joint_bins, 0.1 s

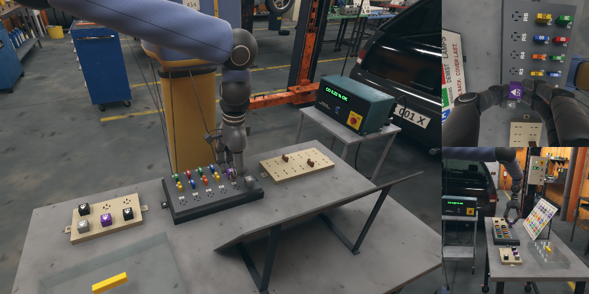R joints 95 32 -111 105 -72 0 -17, 722 -136 117, -2 0 -100, -100 3 2, 19, tips 0 -21 175, 15 21 177, -15 20 178. Torso joints 835. Base. Camera 1257 -403 620, -75 33 -57, 40 92 0

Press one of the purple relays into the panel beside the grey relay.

127 126 127 126 130 127 128 7 128 128 128 128 128 128 128 128 128 129 128 128 128
